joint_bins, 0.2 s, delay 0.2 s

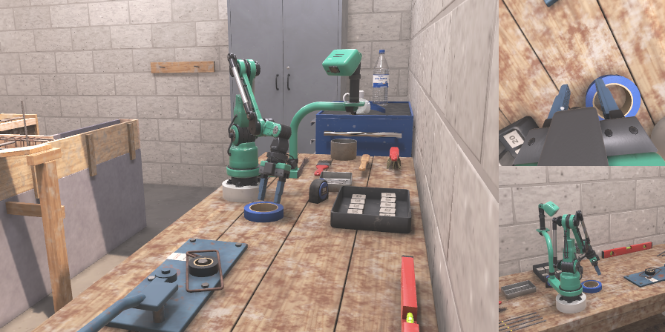R joints -44 6 143 -20 81 65, 234 145 76, 35 -12 -93, -32 -95 0, 40. Camera 1389 452 446, -93 -29 -23, -29 96 -2

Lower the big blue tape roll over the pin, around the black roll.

122 132 135 127 131 137 134
